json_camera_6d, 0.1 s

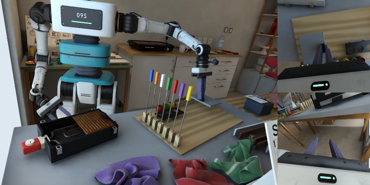R -371 166 967, 79 60 -17, -58 62 -53, 50. L 352 25 1026, 2 98 18, -79 12 -60, 12. Base. Camera 1241, 11 -92 -38
{"right": {"position": [-0.371, 0.166, 0.967], "rotation": [0.213, -0.516, -0.830, -0.581, 0.616, -0.532], "gripper": 0.050}, "left": {"position": [0.352, 0.025, 1.026], "rotation": [0.616, 0.126, -0.778, -0.788, 0.125, -0.604], "gripper": 0.012}, "base": [0.000, 0.000, 0.000]}

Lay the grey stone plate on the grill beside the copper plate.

{"right": {"position": [-0.371, 0.166, 0.967], "rotation": [0.212, -0.516, -0.830, -0.580, 0.617, -0.532], "gripper": 0.050}, "left": {"position": [0.324, 0.000, 0.987], "rotation": [0.614, 0.121, -0.780, -0.789, 0.096, -0.607], "gripper": 0.000}, "base": [0.000, 0.000, 0.000]}
